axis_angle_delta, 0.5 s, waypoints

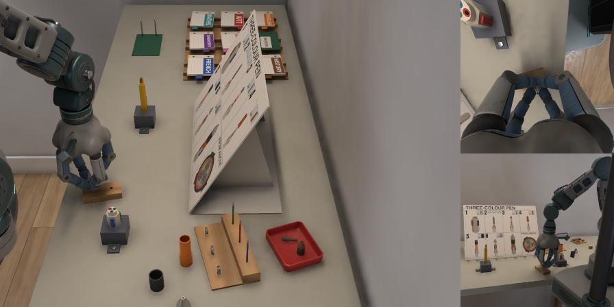R 324 106 47, 0 0 -100, -50 86 0, 7, tips 0 -13 155, 13 0 155, 0 13 156, -13 0 155. Camera 433 -806 798, 16 77 -61, 98 -20 1

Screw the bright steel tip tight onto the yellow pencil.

position: 0.0 0.0 2.3; rotation: 0.26 0.96 0.04 0.4; gripper: 0.0; thumb: 0.0 3.2 -2.5; index: -4.6 0.0 -4.4; middle: 0.0 -4.6 -4.5; ring: 4.6 0.0 -4.4
